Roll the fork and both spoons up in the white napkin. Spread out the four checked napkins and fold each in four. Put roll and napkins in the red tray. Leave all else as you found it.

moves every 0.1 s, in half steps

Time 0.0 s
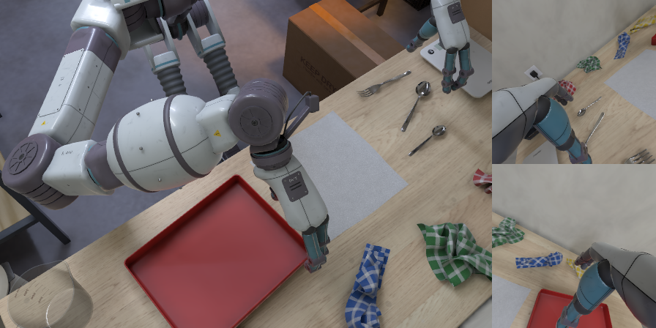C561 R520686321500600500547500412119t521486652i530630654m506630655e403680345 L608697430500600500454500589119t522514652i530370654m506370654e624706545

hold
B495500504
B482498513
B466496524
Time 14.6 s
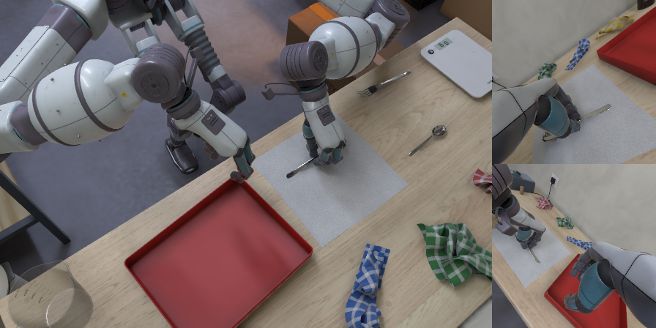C561 R487699362500600500583500444044t522526653i530590655m506590654e358688373 L541732387500600500441500581001t521453654i530431655m506431654e595719492

Lt502487496i500510496m500505498
Lt501495498i500503499m500502499
Lt500500499i500499500m499500500
Li500499500m500499500
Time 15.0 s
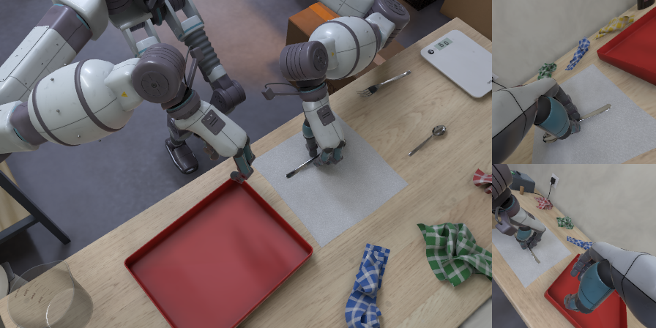C561 R487699362500600500583500444044t522526653i530590655m506590654e358688373 L541732387500600500441500581004t521455654i530430655m506430655e595719492

Lt500500499i500499500m500498500
Li500499500
Lt500502500i500497500m500497500
Lt500506500i500492499m500494499
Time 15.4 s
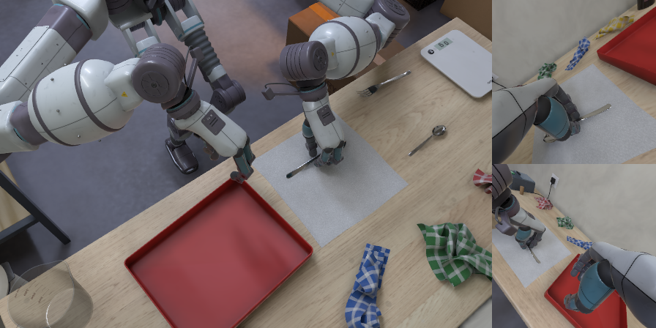C561 R487699362500600500583500444044t522526653i530590655m506590654e358688373 L541732387500600500441500581008t521456653i530428655m506427655e595719492

Lt501509500i500491499m500491500
Lt501507500i500494500m500494500
Lt500503500i500498500
hold
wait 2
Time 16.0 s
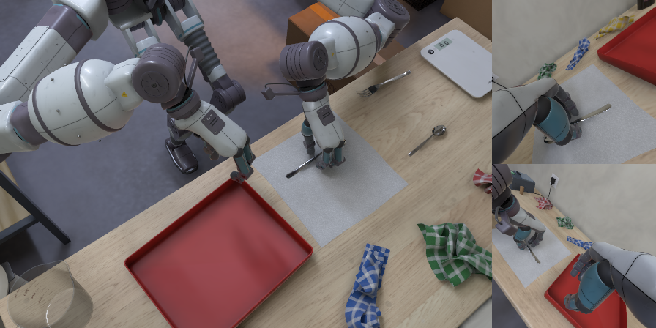C561 R487699362500600500583500444044t522526653i530590655m506590654e358688373 L541732387500600500441500581022t521463653i530421655m506420654e595719492

L500488500t500502500i500498500m500498500
L500476500e503482494
L498468500e505476492
L502468500
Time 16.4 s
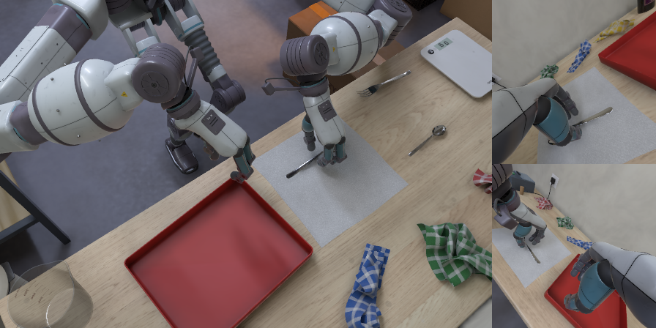C561 R487699362500600500583500444044t522526653i530590655m506590654e358688373 L541727387500600500441500581026t521465653i530419655m506419655e595716491

L512472501
L528478505
L549482509
L569482513500498500500
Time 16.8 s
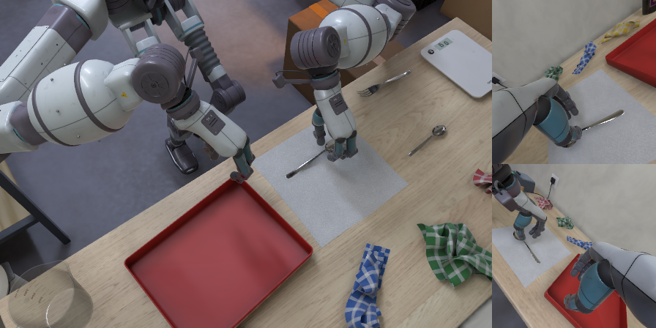C561 R487699362500600500583500444044t522526653i530590655m506590654e358688373 L548723388500600500441500581026t521465653i530419655m506418655e598713493

L583484516
L593486519e530486563
L597488519500498500500e530484565
L597490519e524486561
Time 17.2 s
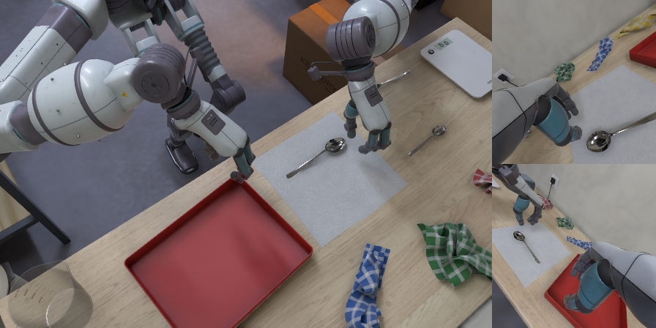C561 R487699362500600500583500444044t522526653i530590655m506590654e358688373 L565720391500600500440500580026t521465653i530419655m506418655e603710505

L589494518e519492554
L581498516498498500500e515494550
L579504515e514496547
L581506518
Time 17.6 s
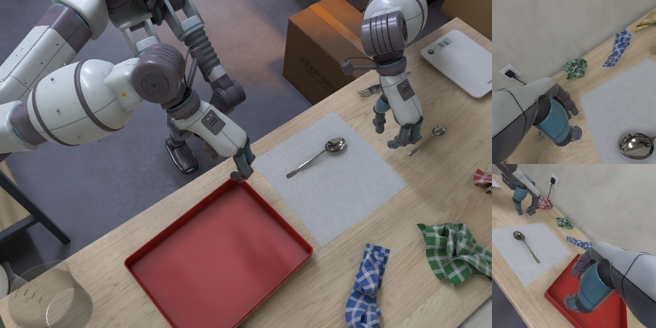C561 R487699362500600500583500444044t522526653i530590655m506590654e358688373 L583719394500600500439500579026t521465653i530419655m506418655e607709515

L581510518500498500500
L581512518
L581514518500498498500
L577514517
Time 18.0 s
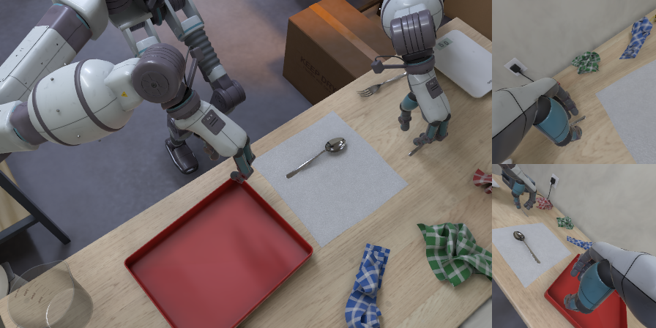C561 R487699362500600500583500444044t522526653i530590655m506590654e358688373 L602722398500600500438500578026t521465653i530419655m506418655e609709524

L569514515500498500500e507494535
L559514514
L547512510498498498500
L535510507
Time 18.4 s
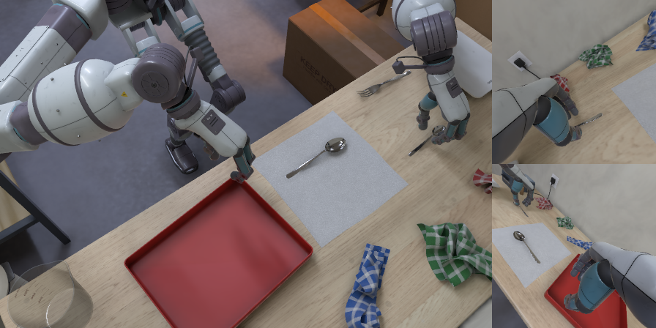C561 R487699362500600500583500444044t522526653i530590655m506590654e358688373 L613725401500600500437500578026t521465653i530419655m506418655e610708530

L518504504
L506502503
hold
L500500500
Lt500498500i500502500m500502500
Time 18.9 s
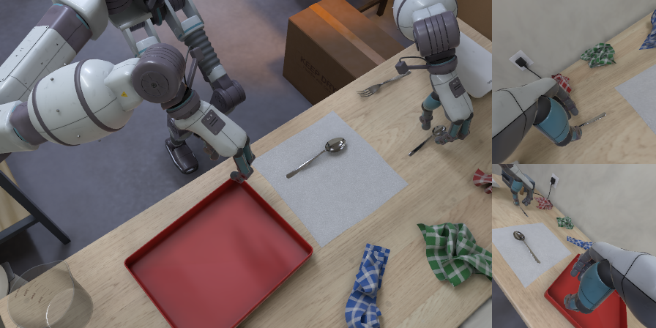C561 R487699362500600500583500444044t522526653i530590655m506590654e358688373 L615725401501600500437501578026t521465653i530419655m506418655e610709531

L496508496t501497500i500501500m500501500
L495518493t501493498i500504499m500502499
L493526493t500499500i500501500m500501500
L495526493
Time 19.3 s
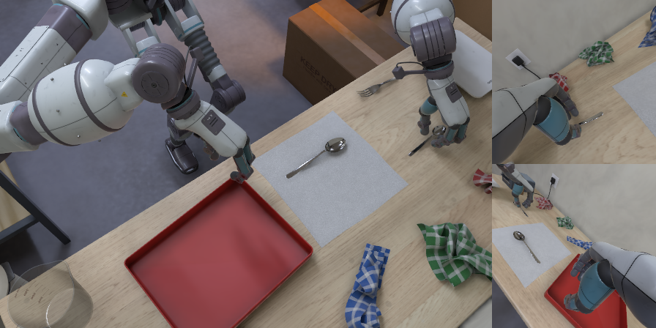C561 R487699362500600500583500444044t522526653i530590655m506590654e358688373 L614729400501600500437501578020t522461653i530421654m506420654e609710531

L496522496t500503501
L498516498
L500510500t500501500
L500508500
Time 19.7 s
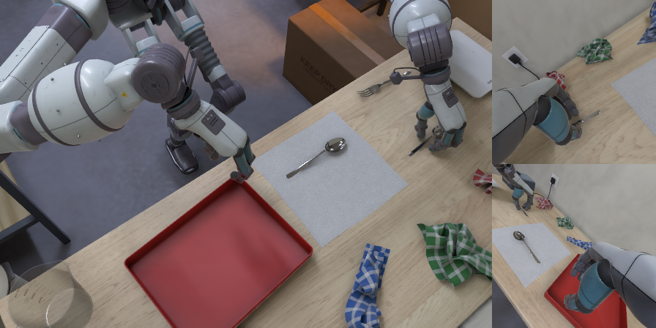C561 R487699362500600500583500444044t522526653i530590655m506590654e358688373 L614732400501600500437501578022t521463653i530421655m506421654e609712531

hold
hold
hold
Lt500497500i500503500m500504500
Lt500496500i500505500m500505500
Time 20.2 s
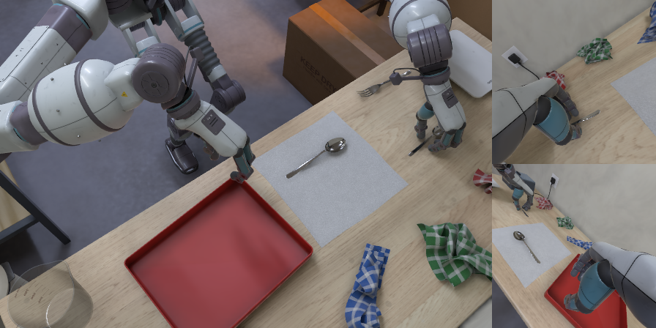C561 R487699362500600500583500444044t522526653i530590655m506590654e358688373 L614733400501600500437501578019t522462653i530422655m506423655e609712531

Lt500496500i500505500m500505500
Lt500496500i500505500m500505500
Lt500496500i500505500m500505500
Lt500496500i500505500m500505500
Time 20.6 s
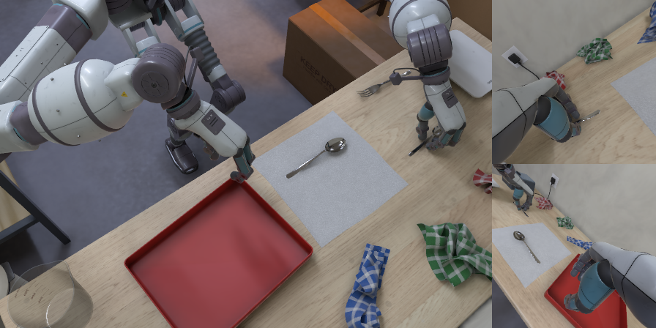C561 R487699362500600500583500444044t522526653i530590655m506590654e358688373 L614733400501600500437501578008t522457653i530429655m506429655e609712531

Lt500496500i500505500m500505500
Lt500496500i500506500m500505500
Lt500495500m500504500
L500502500t500495498i500503498m500501499
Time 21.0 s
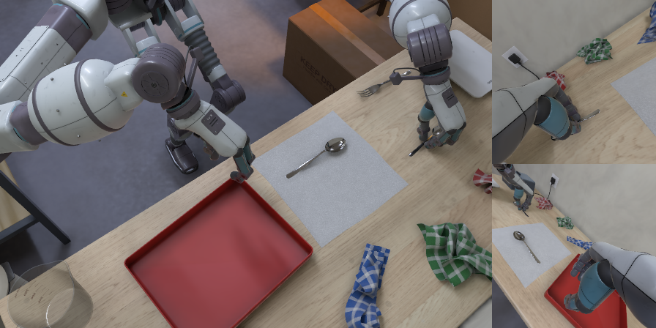C561 R487699362500600500583500444044t522526653i530590655m506590654e358688373 L614733400501600499437501578002t522455654i530433655m506433655e609712531

Lt501488496i500506497m500503498
Lt501484494i499509496m501504497
Lm501505497
Lt501485495i499510496m500506497
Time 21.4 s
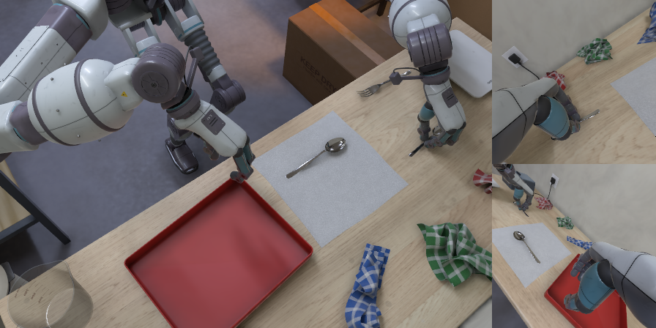C561 R487699362500600500583500444044t522526653i530590655m506590654e358688373 L614732400501600499437501578000t522452652i529435654m506433654e609712531

Lt501487496
Lt501494498i500504499m500504498
Lt500499500i500501500m501502499
L502504500
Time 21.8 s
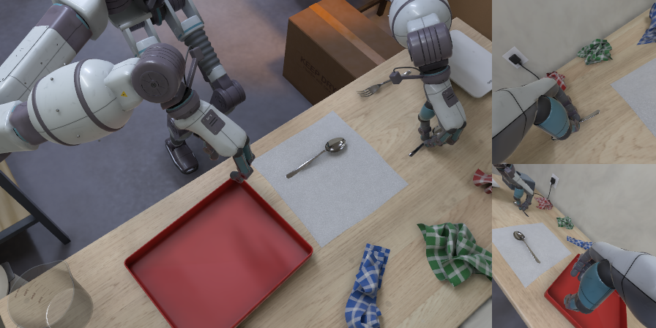C561 R487699362500600500583500444044t522526653i530590655m506590654e358688373 L614732400501600499437501578000t521451652i529436654m506434654e609712531

L502498502
L502492502
L500484502t501497499
L496476500t501497499m500501500
